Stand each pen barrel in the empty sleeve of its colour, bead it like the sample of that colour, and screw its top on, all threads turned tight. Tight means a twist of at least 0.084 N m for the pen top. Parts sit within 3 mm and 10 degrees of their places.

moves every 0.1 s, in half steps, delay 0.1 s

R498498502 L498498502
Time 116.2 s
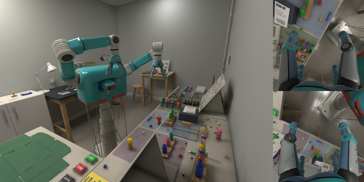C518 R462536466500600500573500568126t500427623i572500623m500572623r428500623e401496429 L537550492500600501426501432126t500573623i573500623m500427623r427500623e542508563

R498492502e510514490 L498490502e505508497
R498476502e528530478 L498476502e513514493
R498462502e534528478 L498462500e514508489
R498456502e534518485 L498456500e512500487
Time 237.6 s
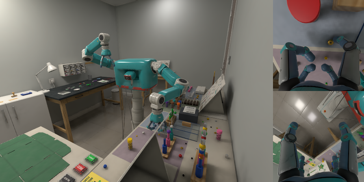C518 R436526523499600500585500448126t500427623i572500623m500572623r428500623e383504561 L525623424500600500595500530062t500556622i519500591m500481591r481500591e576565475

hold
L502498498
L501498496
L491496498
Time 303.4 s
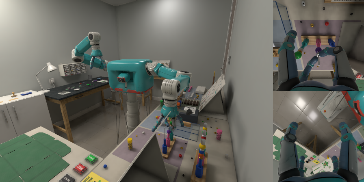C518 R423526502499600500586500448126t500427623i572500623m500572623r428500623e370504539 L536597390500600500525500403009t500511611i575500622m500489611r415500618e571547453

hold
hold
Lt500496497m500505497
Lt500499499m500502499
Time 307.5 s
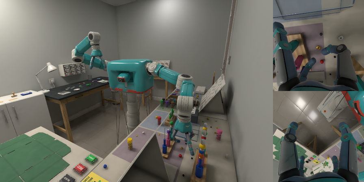C518 R423526502500600500586500448126t500427623i572500623m500572623r428500623e370504539 L553616388500600500599500514024t500519611i596500609m500482611r406500610e575554456

hold
hold
hold
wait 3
L500514502
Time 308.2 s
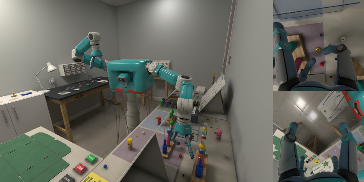C518 R423526502499600500586500448126t500427623i572500623m500572623r428500623e370504539 L553619388500600500599500513024t500519611i596500609m500482611r406500610e574555456

L500528502
L502530502
L502522502
L500516502
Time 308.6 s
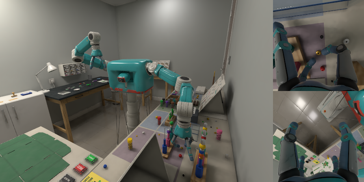C518 R423526502499600500586500448126t500427623i572500623m500572623r428500623e370504539 L553624388500600500599500513024t500519611i596500609m500482611r406500610e573557456

L500510502
L500504502
hold
hold
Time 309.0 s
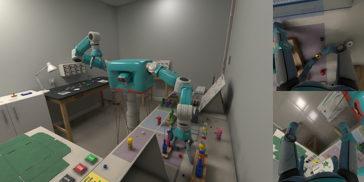C518 R423526502499600500586500448126t500427623i572500623m500572623r428500623e370504539 L553626388500600500599500513024t500519611i596500609m500482611r406500610e572559456

L500498500t500495500m500505500r498500498
L500494500
L500494502m500505500
Lt500496500m500505500
Lt500496500m500505500
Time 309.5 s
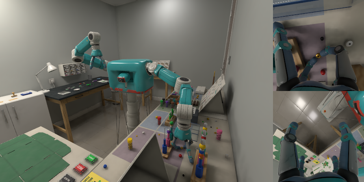C518 R423526502499600500586500448126t500427623i572500623m500572623r428500623e370504539 L553626388501600500599499513014t500514611i596500609m500487611r406500611e573559456

Lt500496500m500505500
Lt500500499m500502498
Lt500498498i498500501m500505496r499500499
Lt500497497i496500503m500505495r501500501
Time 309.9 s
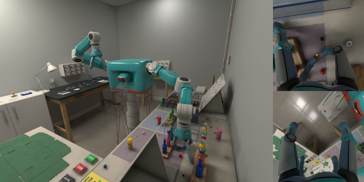C518 R423526502499600500586500448126t500427623i572500623m500572623r428500623e370504539 L553626388500600500599500513009t500512611i596500609m500489611r406500611e573558456

Li495500504m500505497r503500502
Lt500496498i495500504m500506497r504500503
Li495500504r505500503
Li495500504r506500504
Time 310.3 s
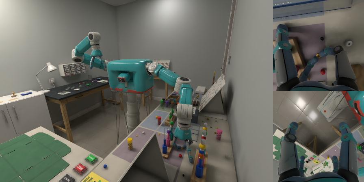C518 R423526502499600500586500448126t500427623i572500623m500572623r428500623e370504539 L553626388500600500599500513009t500512611i590500613m500489611r411500614e573558456

Li494500504m500506496r506500504
hold
Lt500496497i494500504r506500504
L502498500
L502490500e500504502
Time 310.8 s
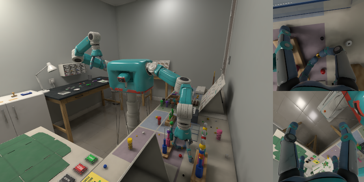C518 R423526502499600500586500448126t500427623i572500623m500572623r428500623e370504539 L553625388500600500599500513009t500512611i588500615m500489611r413500616e573558456

L500480502i494500504r506500503
L501468504
L500454502i496500502r504500502
L500442502i498500501r504500502
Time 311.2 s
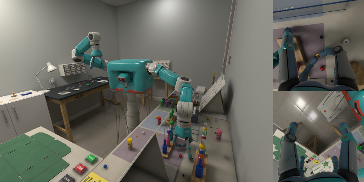C518 R423526502499600500586500448126t500427623i572500623m500572623r428500623e370504539 L553622388500600500599500513009t500512611i582500619m500489611r420500620e574557456

L500430500
L500426502i498500501r503500501
L500426502
L502426502
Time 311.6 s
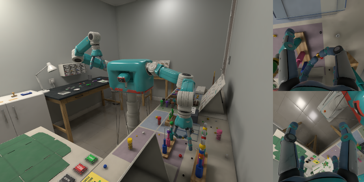C518 R423526502499600500586500448126t500427623i572500623m500572623r428500623e370504539 L553608388500600500599500513009t500512611i580500620m500489611r424500622e576551456

L500426502
L500428502
L500428502
L502426502
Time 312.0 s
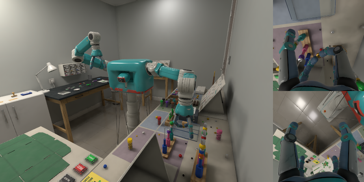C518 R423526502499600500586500448126t500427623i572500623m500572623r428500623e370504539 L553592388501600500599499514009t500512611i578500621m500489611r425500622e577544456

L498428500
L487434495500498502500
L469448490498494502500
L441474480495486505500
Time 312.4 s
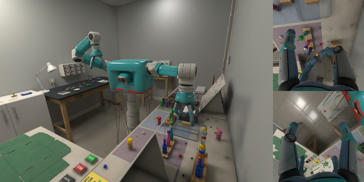C518 R423526502499600500586500448126t500427623i572500623m500572623r428500623e370504539 L552577387500600500599500514009t500512611i578500621m500489611r425500622e575538454

L418498472491480508500
L416512471489480506500
L426520477491484506500
L450524484495490505500
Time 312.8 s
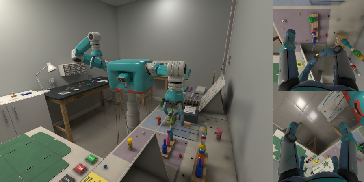C518 R423526502499600500586500448126t500427623i572500623m500572623r428500623e370504539 L536575381496600494596505526009t500512611i578500621m500489611r425500622e565539449

L476528493
L491518498
hold
hold
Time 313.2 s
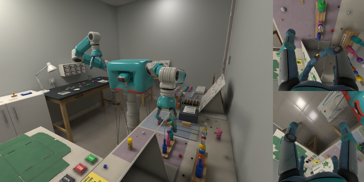C518 R423526502499600500586500448126t500427623i572500623m500572623r428500623e370504539 L528581379494599492595508531009t500512611i578500621m500489611r425500622e561542448

hold
hold
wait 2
L500510502
L498524500
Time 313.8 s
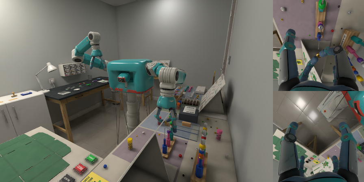C518 R423526502500600500586500448126t500427623i572500623m500572623r428500623e370504539 L528581379494599491595508530009t500512611i578500621m500489611r425500622e561542448

L498526500502500502500
L500520500
L500516502
L500514502
